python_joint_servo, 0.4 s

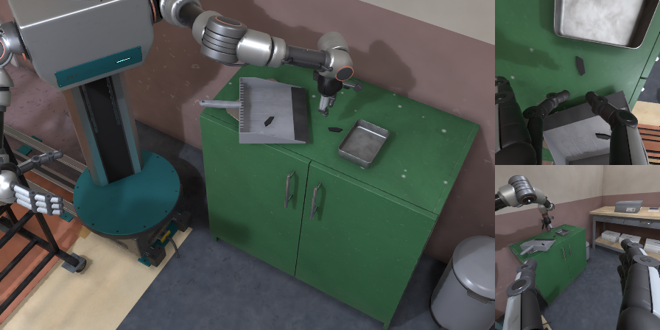R joints 39 21 12 95 -86 96 -132, 568 -229 1112, 27 95 -16, 96 -28 -1, 126, tips 0 -75 145, 23 74 147, 0 74 147, -23 74 147. L joints 108 -3 116 86 -111 -65 50, 478 588 886, 1 5 -100, 57 -82 -4, 23, tips 0 21 145, 23 -101 131, 0 -20 147, -23 -103 129. Torso joints 615. Base. Camera 1496 -212 2180, -56 29 -78, 46 89 0
right.servo_j([0.679, 0.371, 0.217, 1.656, -1.492, 1.671, -2.311])
right.gripper.move(0.126)
right.move_thumb(0.000, -0.075, 0.145)
right.move_index(0.023, 0.074, 0.147)
right.move_middle(0.000, 0.074, 0.147)
right.move_ring(-0.023, 0.074, 0.147)
left.servo_j([1.877, -0.059, 2.019, 1.508, -1.938, -1.131, 0.878])
left.gripper.move(0.023)
left.move_thumb(0.000, 0.021, 0.145)
left.move_index(0.023, -0.101, 0.131)
left.move_middle(0.000, -0.020, 0.147)
left.move_ring(-0.023, -0.103, 0.129)
torso.move(0.615)
base.move(0.000, 0.000, 0.000)

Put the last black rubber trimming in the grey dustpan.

right.servo_j([0.679, 0.371, 0.218, 1.657, -1.491, 1.672, -2.311])
left.servo_j([1.792, -0.007, 1.998, 1.340, -1.943, -1.205, 1.274])
left.move_index(0.023, -0.103, 0.129)
